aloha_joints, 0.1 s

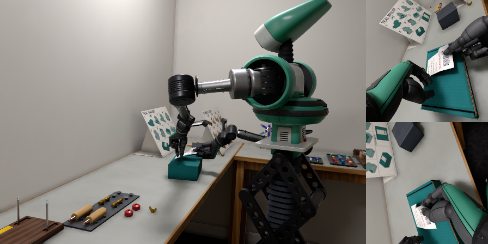R joints -12 9 -26 119 -26 -61 162, 450 -105 911, 87 41 -27, 9 -67 -74, 0, tips 15 40 124, 24 49 125, 6 52 125, -10 43 56, -22 42 51. L joints 85 34 -111 100 49 -35 48, 475 8 909, 2 -2 -100, -75 67 -3, 14, tips 15 -30 125, 23 -58 125, 6 -59 125, -10 -40 66, -22 -39 59. Torso joints 356. Base. Camera -356 1412 1292, 50 -85 -14, -86 -51 5
[1.481, 0.593, -1.943, 1.751, 0.847, -0.616, 0.841, 0.15, 0.015, -0.030, 0.125, 0.023, -0.058, 0.125, 0.006, -0.059, 0.125, -0.010, -0.040, 0.066, -0.022, -0.039, 0.059, -0.216, 0.164, -0.448, 2.075, -0.453, -1.072, 2.835, 0.00, 0.015, 0.040, 0.124, 0.024, 0.049, 0.125, 0.006, 0.052, 0.125, -0.010, 0.043, 0.056, -0.022, 0.042, 0.051, 0.356, 0.000, 0.000, 0.000]

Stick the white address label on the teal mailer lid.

[1.472, 0.492, -1.918, 1.652, 0.875, -0.640, 0.857, 0.09, 0.015, -0.034, 0.125, 0.024, -0.058, 0.126, 0.006, -0.059, 0.125, -0.010, -0.040, 0.066, -0.021, -0.039, 0.059, -0.219, 0.163, -0.446, 2.064, -0.457, -1.059, 2.840, 0.00, 0.016, 0.049, 0.121, 0.022, 0.044, 0.123, 0.006, 0.047, 0.123, -0.010, 0.043, 0.056, -0.021, 0.041, 0.051, 0.355, 0.000, 0.000, 0.000]
